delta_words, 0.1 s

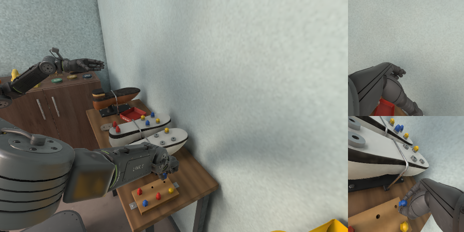R -17 537 464, 0 100 0, 44 0 90, 5, tips 13 27 104, 13 52 105, 5 37 61, -8 34 55, -18 33 49. L -368 291 900, 93 9 -36, -36 -2 -93, 81, tips 13 10 103, 18 -89 104, 3 -89 105, -11 -90 102, -24 -88 86. Base. Camera 592, 2 53 85, 100 -3 0

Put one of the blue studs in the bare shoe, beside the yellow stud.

R up 63 away 3 ccw 15 close 5t501508498i501492497m500500497r500500498l501500499 L right 0 tipaway 0 B500500500
